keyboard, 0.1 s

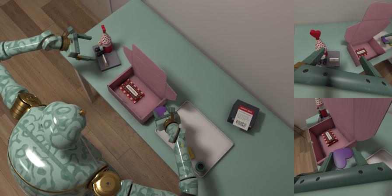R 81 1326 475, -29 58 76, 94 0 35, 57. L -265 1204 753, 80 58 18, 22 1 -98, 110. Base. Camera 1439, 1 93 38, 100 -1 0

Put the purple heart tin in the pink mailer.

R> a16 r2 w15 q2 x3
